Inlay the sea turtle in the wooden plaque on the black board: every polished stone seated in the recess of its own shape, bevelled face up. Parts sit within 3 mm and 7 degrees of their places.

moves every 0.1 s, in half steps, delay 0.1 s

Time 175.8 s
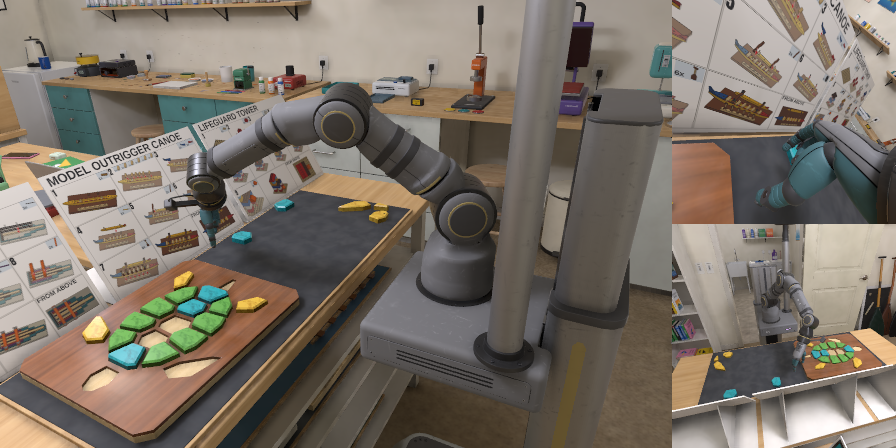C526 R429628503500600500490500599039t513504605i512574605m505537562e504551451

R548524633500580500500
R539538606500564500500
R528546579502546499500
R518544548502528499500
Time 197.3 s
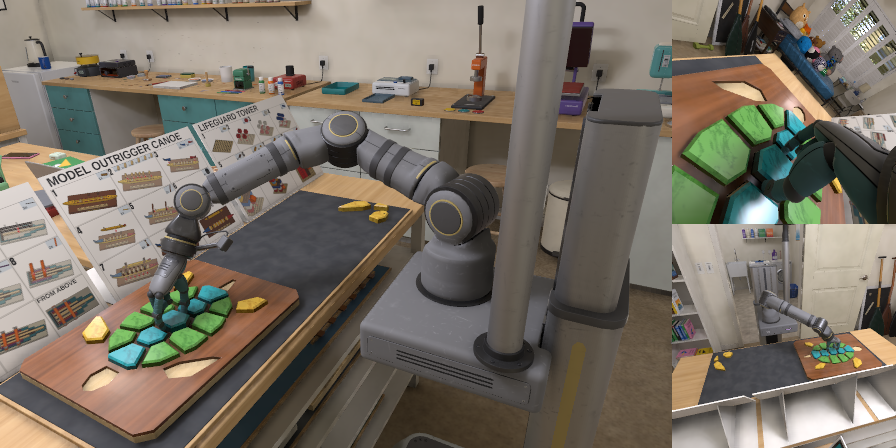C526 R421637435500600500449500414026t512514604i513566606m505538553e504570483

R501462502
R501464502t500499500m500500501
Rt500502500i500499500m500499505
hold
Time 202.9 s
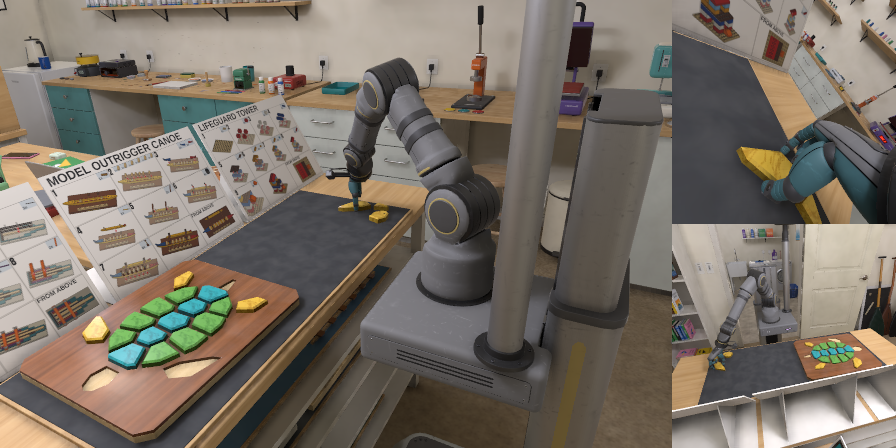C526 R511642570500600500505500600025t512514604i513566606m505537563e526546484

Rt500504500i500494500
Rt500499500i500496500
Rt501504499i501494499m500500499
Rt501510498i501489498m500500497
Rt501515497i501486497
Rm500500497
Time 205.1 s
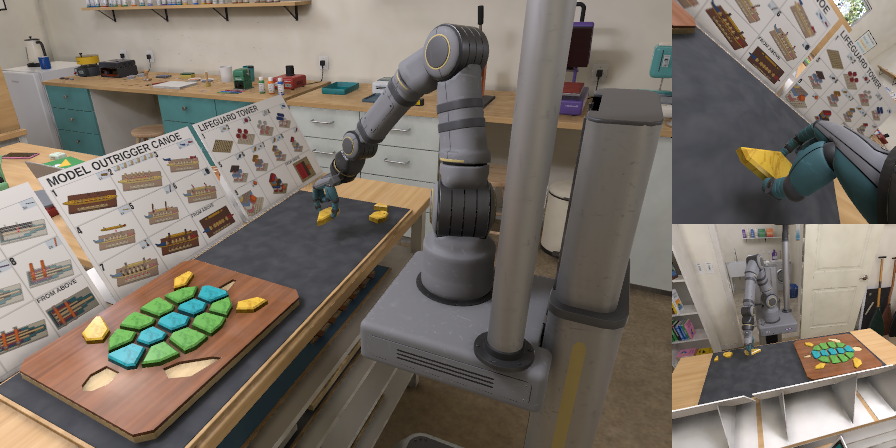C526 R490629524501600500424501565021t513516604i513562606m506538552e553530468

R423496353498410504500
R423496350497410503500
R425496346497410503500
R426496344498410501500
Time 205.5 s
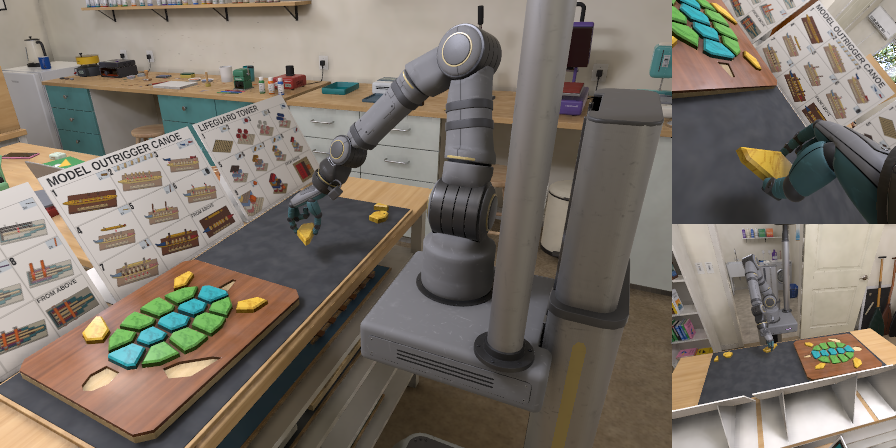C526 R478629501501600501402501521021t513516604i513562606m506538552e559532472

R428496343498410501500
R428498343498410501500
R429498344497410500500
R429500344497410500500
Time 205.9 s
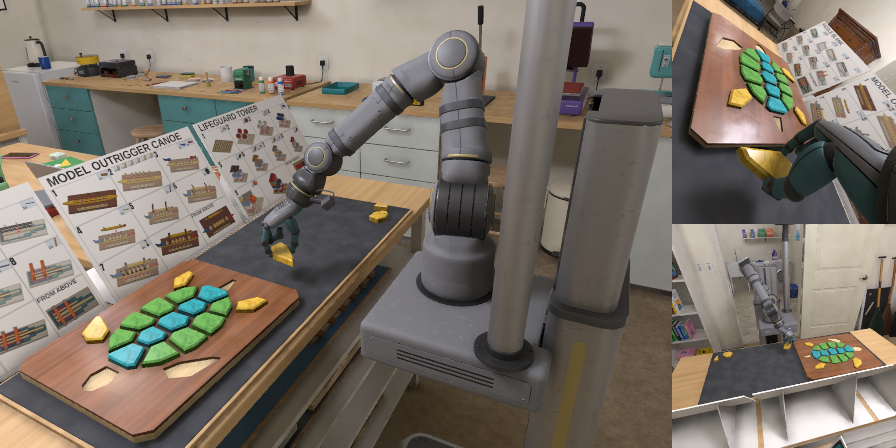C526 R467628476500600501404501472021t513516604i513562606m506538552e554536481

R429500344497412500500
R429500342498412501500
R429500342498412501500
R431500343498410501500
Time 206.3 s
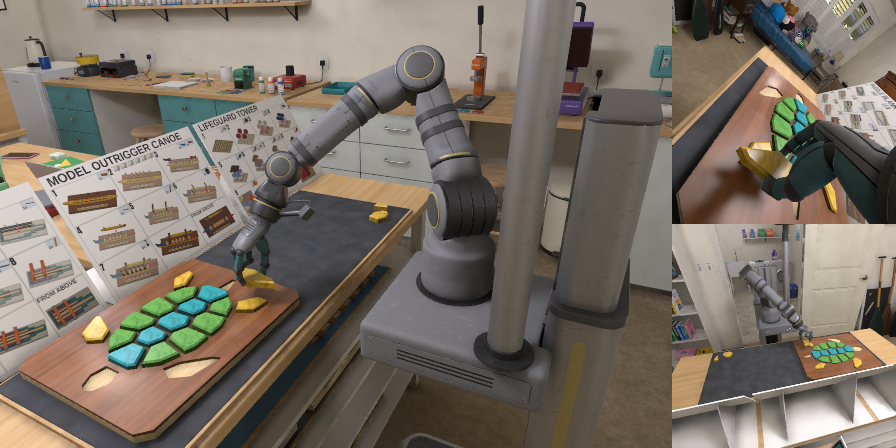C526 R455628451501600500429501429021t513516604i513562606m506538552e538543488

R432500345498412501500
R435500348498414501500
R441500355500418500500
R449504370500428500500
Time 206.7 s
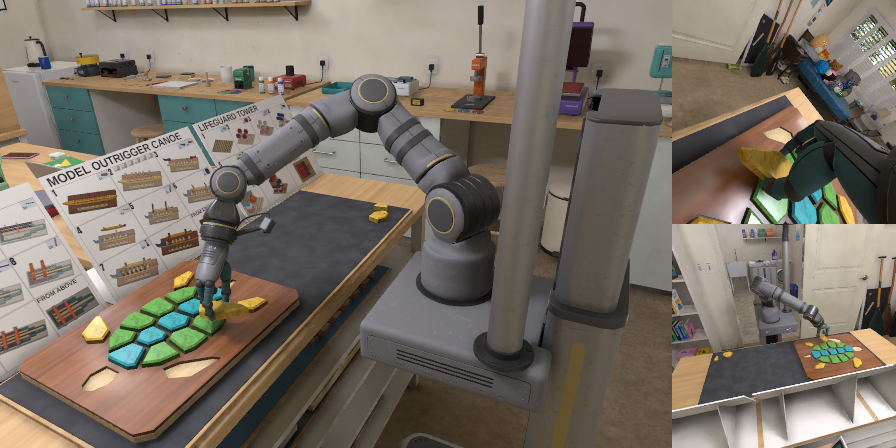C526 R444628426500600500472500404021t513516604i513562606m506538552e515556484

R462518398500444500500
R475530429498460501500
R489534459
R496530480498488501500
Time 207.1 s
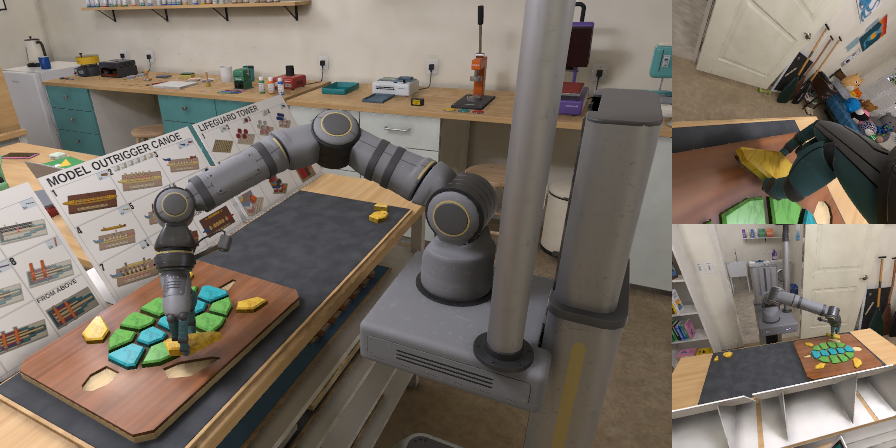C526 R436631407501600500507500400021t513516604i513562606m506538552e498568471

hold
hold
hold
hold
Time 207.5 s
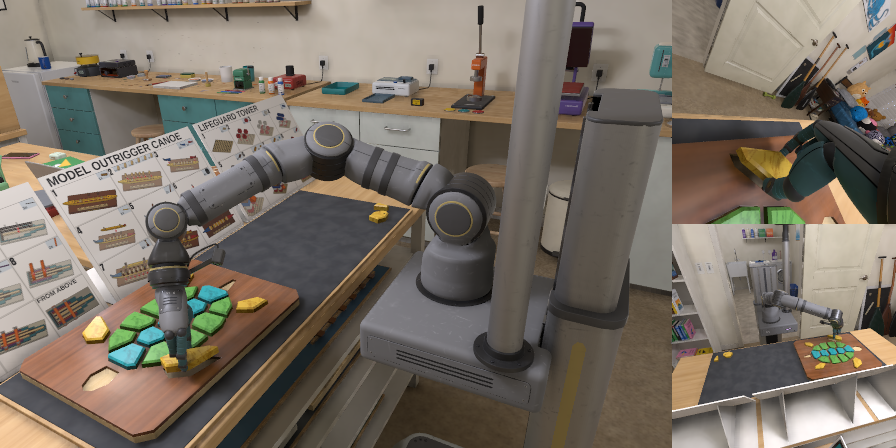C526 R436635405500600500512500401021t513516604i513562606m506538552e496571469

hold
hold
hold
R503496503
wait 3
R500508503
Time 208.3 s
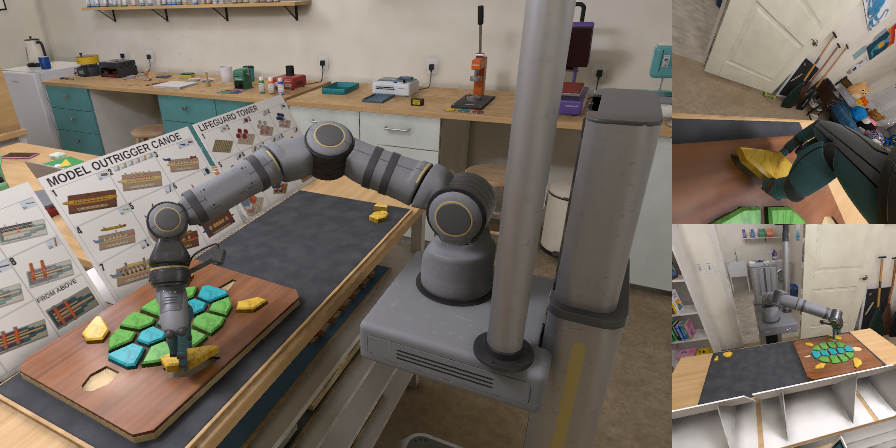C526 R436634405500600500512500401021t513516604i513562606m506538552e496571469

R500518503
R500520503
R500516500
R503508500
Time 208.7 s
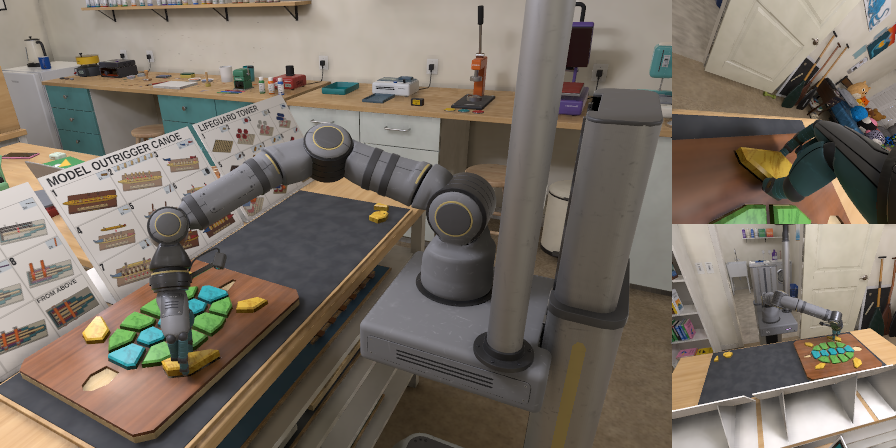C526 R436637405500600500512500401021t513516604i513562606m506538552e496572469

R504504502500498500500
R501500504500502500500
R500498506500504500500
R498498504
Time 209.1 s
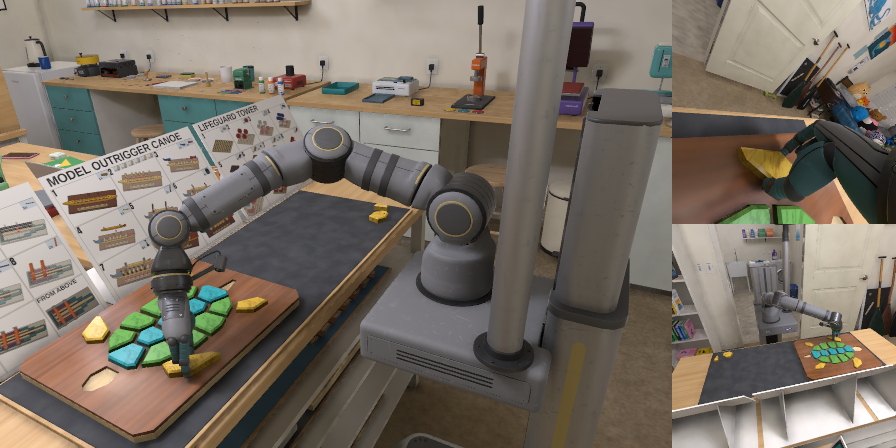C526 R436638405500600500512500401021t513516604i513562606m506538552e496573469

R500500500500500500500
hold
hold
hold
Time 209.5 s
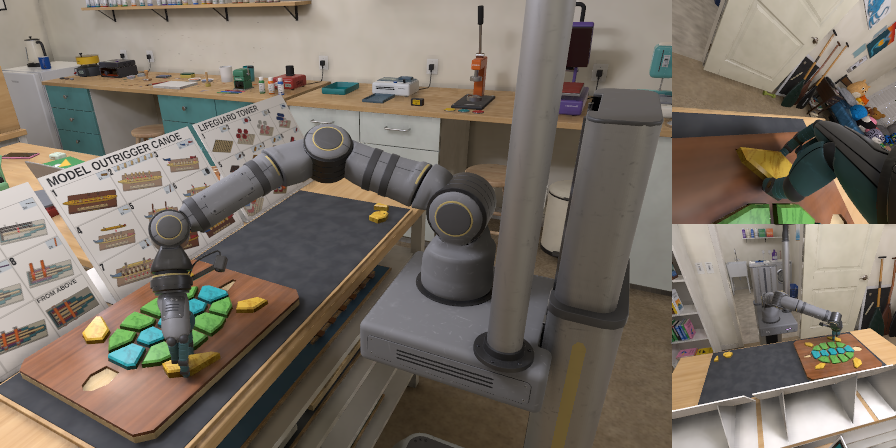C526 R436638405500600500511500401021t513516604i513561606m506538552e495573469

Rt501507499i501493499
Rt500501500i500500501
Rt500499500i500501500
R501500502t500499500i500502500
Rt500498500i500502500
Rt500498500i500503500
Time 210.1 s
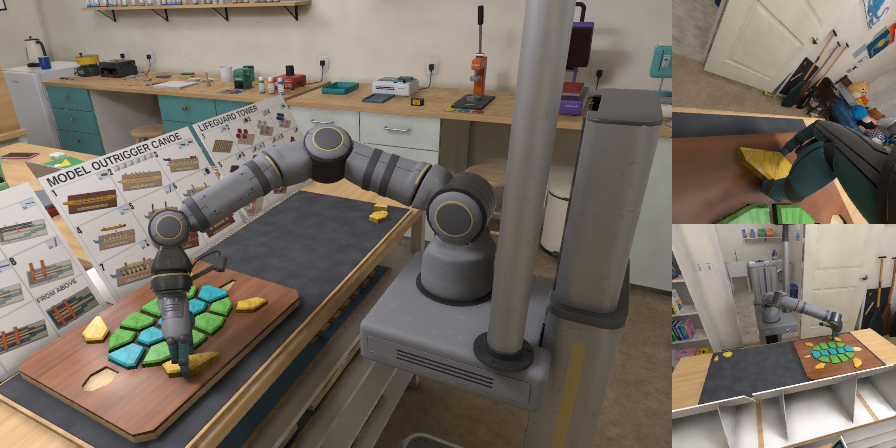C526 R436638405500600500512500401024t512514604i513563606m506538552e495573469

Rt500496500i500505500
Rt500498500i500506500
hold
Ri500504500
R501498502
R501496502
R501486502
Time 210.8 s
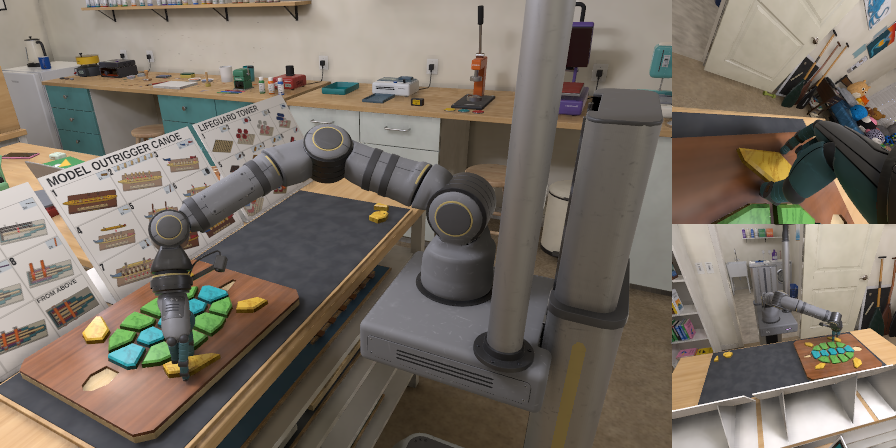C526 R436638405501600500512500401030t512511604i513569606m506538552e495573469

R501466502m500499502
R500460500i500498500m500499506
Rm500499507
Rm500499506
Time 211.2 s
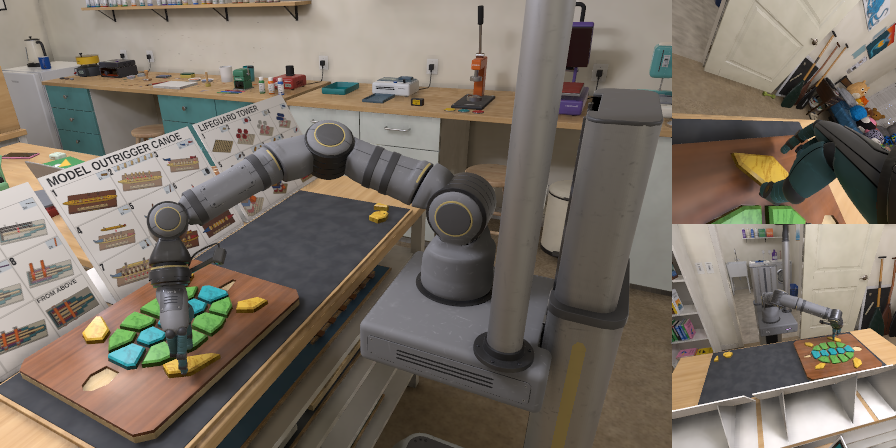C526 R436633405500600500512500401029t512511604i513568606m506536558e496570469

R501494502m500500504
hold
Rm500501502
R502496506500502500500t500503500i499498500
R509482519500510500500t501502500i500498500
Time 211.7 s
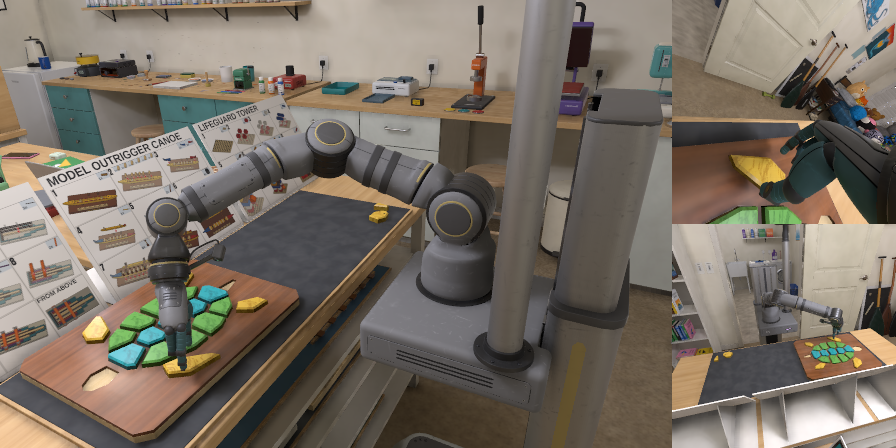C526 R436633405500600500512500401029t512511604i513568606m506537562e496570469

R519468537500522500500t501507499i501493499m500500499
R534468563500540500500t500501500i500499500m500499500
R546478587500558500500t500505500i500494499m500500499
R558490613500574500500t500500501i499500500m500500501
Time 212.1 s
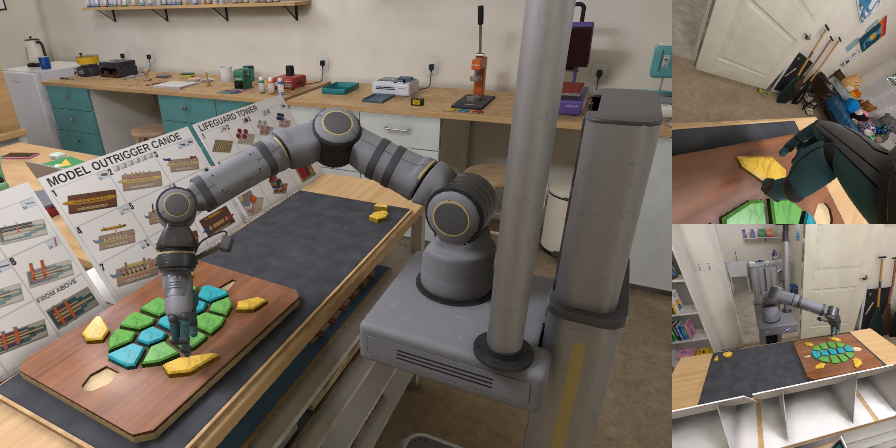C526 R438629410500600500501500400022t513516604i513563605m506537562e501565474

R568498631500586500500
R572500644500592500500t500499500i500502500
R571502647500594500500
R568502652500594497500
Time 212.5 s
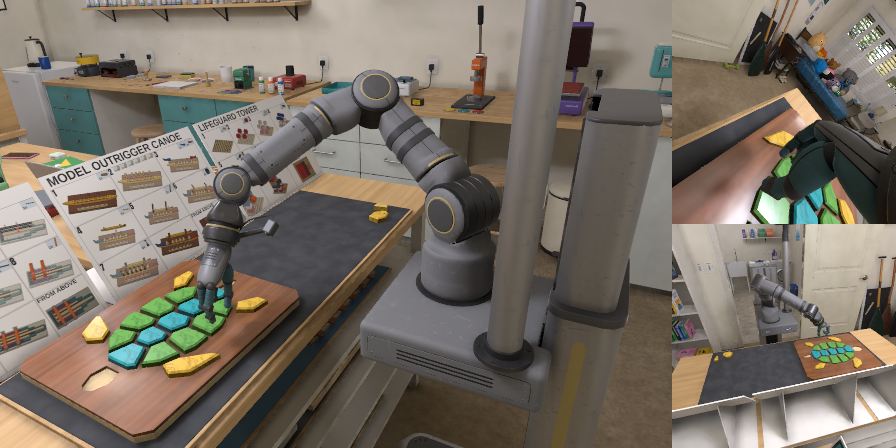C526 R448628429499600500458500409021t513516605i512563605m506537563e521550485

R565502655500594497500
R561502659500596497500
R559502660500596500500
R556502663500596500500
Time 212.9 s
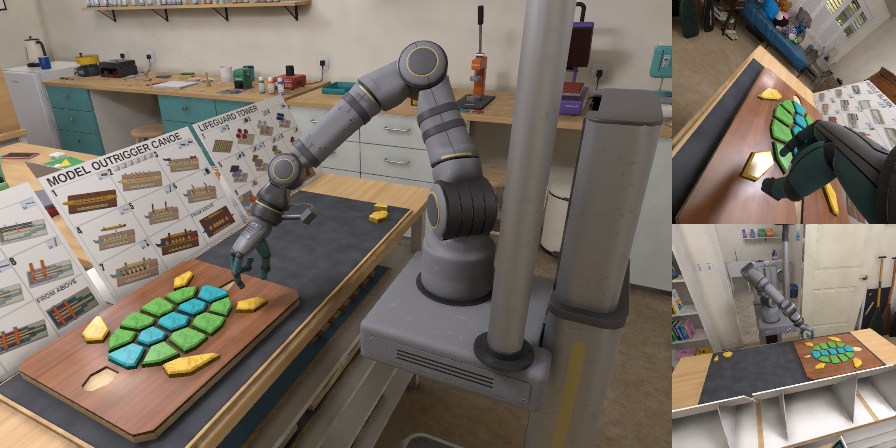C526 R458628454500600500418500443022t513516604i513563605m506537563e543539483

R554502667502594499500
R554500670502594499500
R554500670502596499500
R563498665502596499500
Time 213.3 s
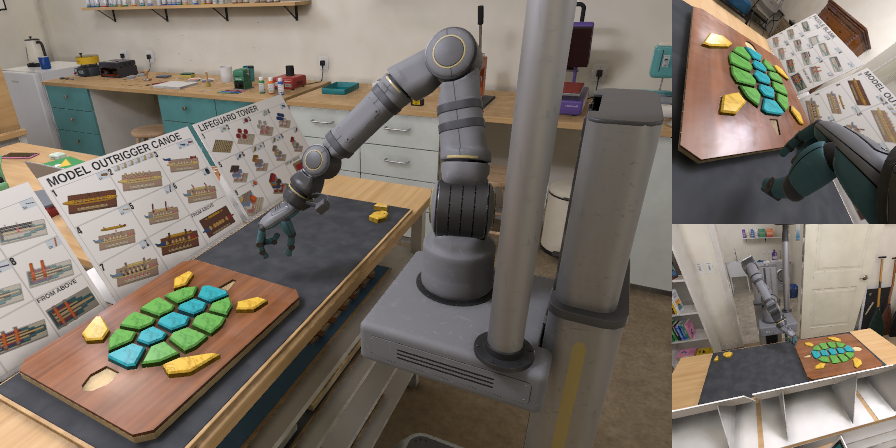C526 R468628483500600500400500499022t513516604i513563605m506537563e554532472

R569498657502594499500
R575498639502588499500
R575498620502580499500
R572496605503574500500
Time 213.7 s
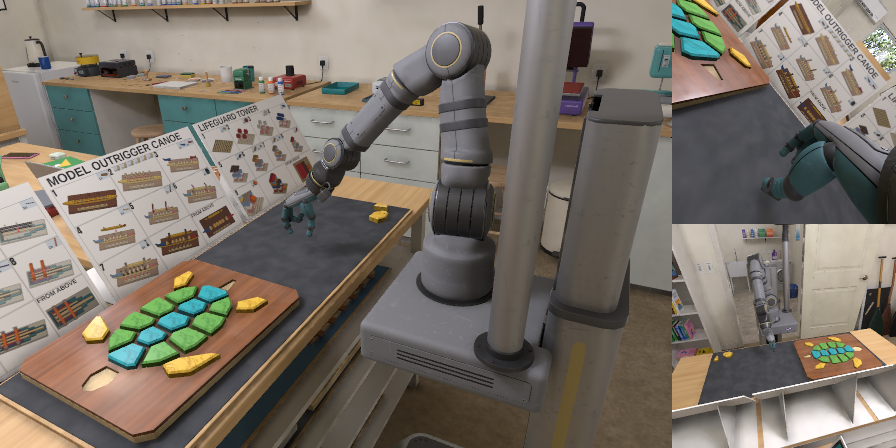C526 R478629505500600499410501544022t513516604i513563605m506537563e552530466

R571494592503568500500
R571492582503564500500
R576492579500566500500e481498484
R587494591502574499500e482502497
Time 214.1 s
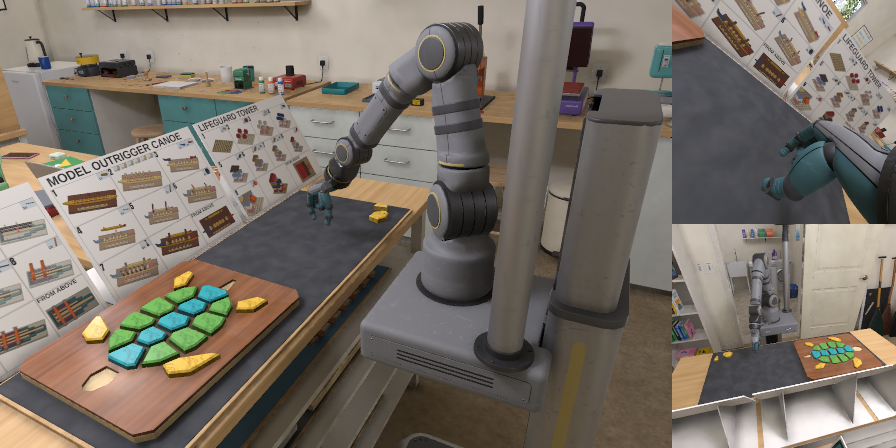C526 R490629521500600499434500575022t513516604i513563605m506537563e547529460

R599494605502586499500
R603494617503592497500
R604494624503596497500
R601494627503596497500
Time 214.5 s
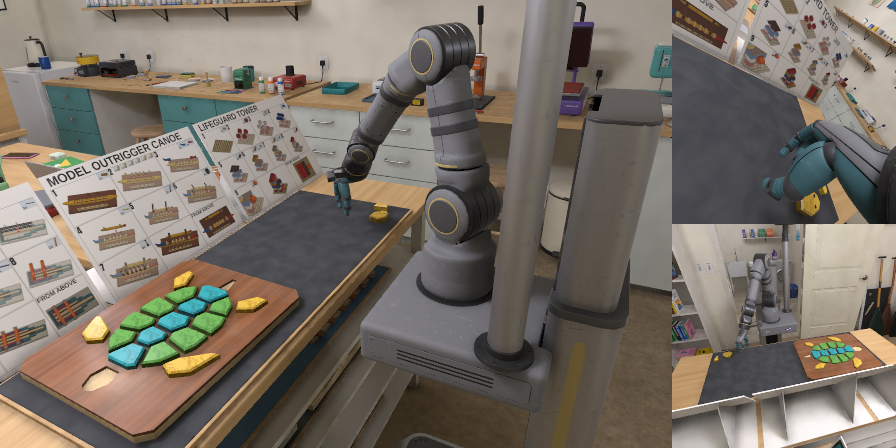C526 R504629535499600498473501596022t513516604i513563605m506537563e544529461

R596500626502594496500
R588512620502590496500
R576526606502580496500
R559540584502562496500
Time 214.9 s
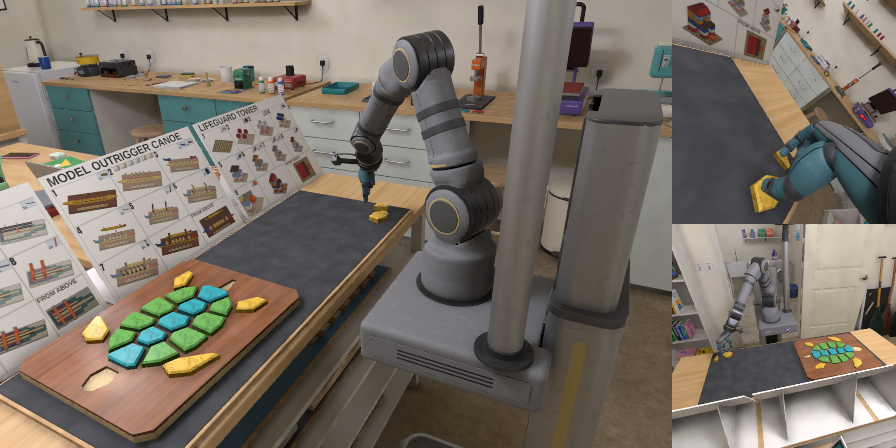C526 R520629555499600499525502597022t513516604i513563605m506537563e537534471

R541546560503544497500
R524542534503524497500
R513532515502512499500
R505518506
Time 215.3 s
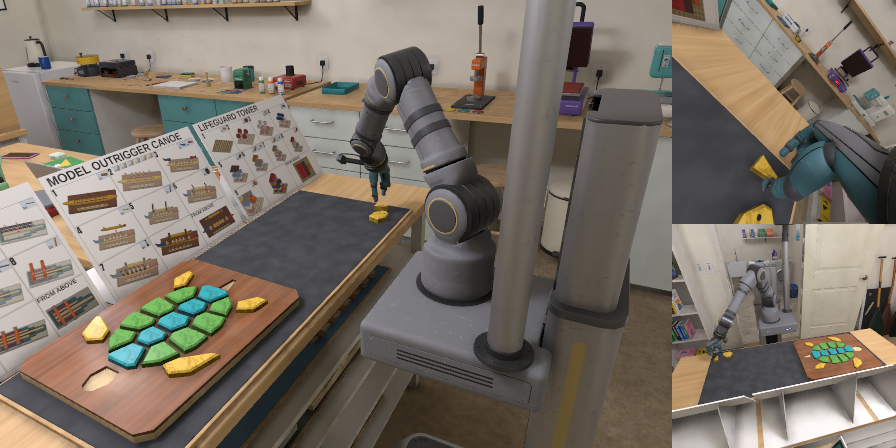C526 R528635566499600500552501585022t513516604i513563605m506537563e531541481

hold
hold
hold
hold
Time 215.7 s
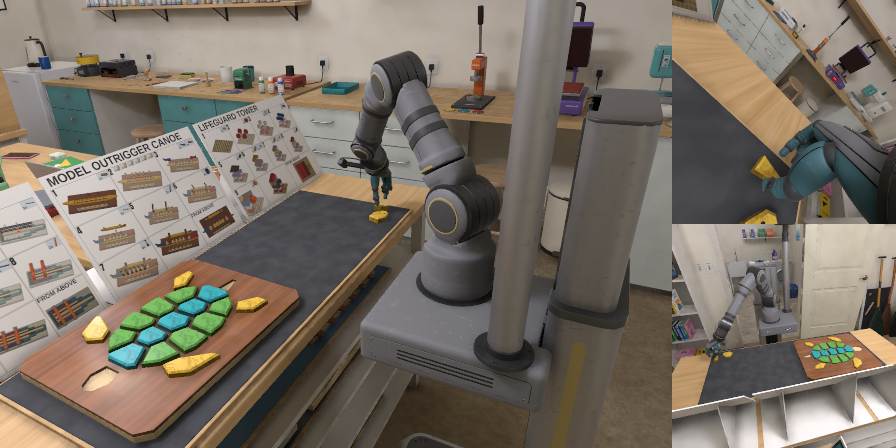C526 R529638567500600500554500584022t513516604i513563605m506537563e530543482

hold
R499500498
R499502498
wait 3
R499516498t500501500
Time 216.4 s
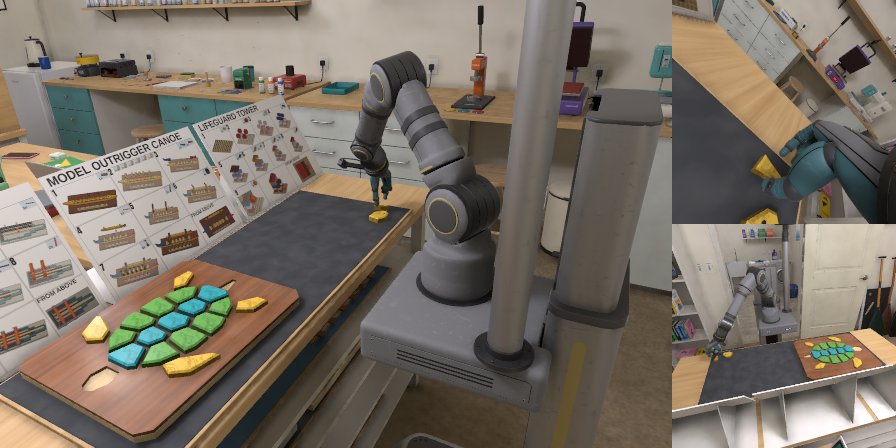C526 R529638567500600500554500584022t513516604i513563605m506537563e529543482

R499530498500498500500t500505500i500496500
R499530498
R498518501t500505500i500496500
Rt500504500i500496500
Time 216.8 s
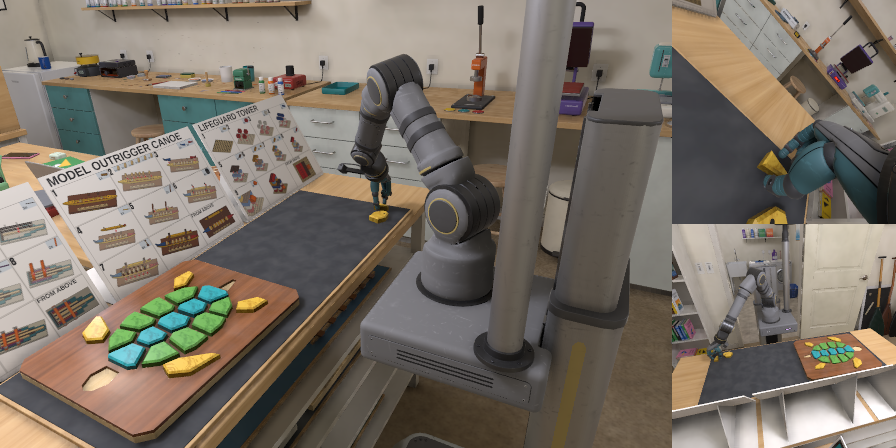C526 R529642566500600500553500585016t513520604i513560605m506537563e528544483

Rt500504500i500496500
Rt500504500i500496500
Rt500504500i500496500
Rt499504500i500496500
